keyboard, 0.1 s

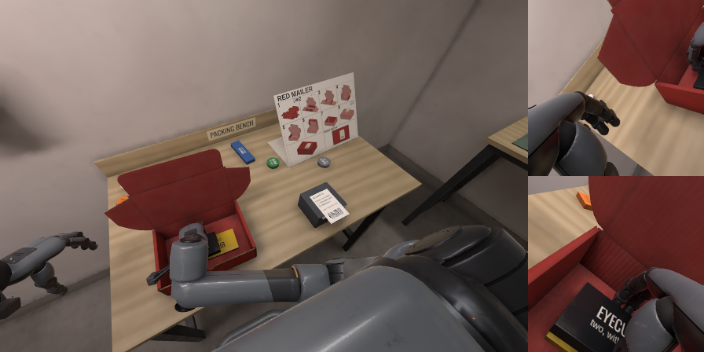R -211 619 229, 1 100 1, -41 0 91, 61, tips 17 5 124, 27 82 125, 6 83 125, -16 83 121. L -448 501 142, -1 100 0, -3 0 -100, 82, tips 16 2 123, 28 -95 125, 6 -96 125, -17 -96 121. Base. Head -24 50. Camera 653, 0 77 64, 100 0 0

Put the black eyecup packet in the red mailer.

R> z2 thumb 0 -1 0 index 0 1 0 middle 0 1 0 ring 0 1 0
